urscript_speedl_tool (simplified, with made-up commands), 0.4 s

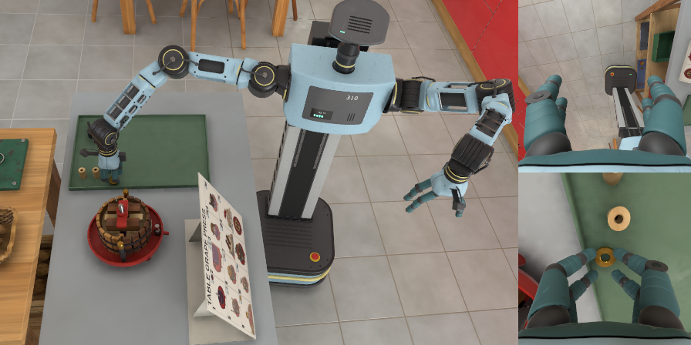R -341 1414 1024, 0 100 0, 0 0 100, 22, tips 18 -18 131, 19 19 131, -19 18 131, -19 -18 131. L 578 1040 726, 0 100 0, -100 0 4, 112, tips 19 66 131, 19 -66 131, -19 -66 131, -19 66 131. Base. Camera 1453, 9 79 60, 99 -11 0

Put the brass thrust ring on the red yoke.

right: speedl(in_tool([0.000, -0.002, 0.015, 0.00, 0.00, 0.00]), a=5)
right: rq_move(224)
right: set_thumb([0.000, 0.003, 0.000])
right: set_index([0.000, -0.005, 0.000])
right: set_middle([0.000, -0.001, 0.000])
right: set_ring([0.000, 0.001, 0.000])
left: speedl(in_tool([0.001, 0.001, 0.000, 0.00, 0.00, 0.00]), a=5)
left: rq_move(0)
left: set_thumb([0.000, 0.000, 0.000])
left: set_index([0.000, 0.000, 0.000])
left: set_middle([0.000, 0.000, 0.000])
left: set_ring([0.000, 0.000, 0.000])
set_base([0.000, 0.000, 0.000])
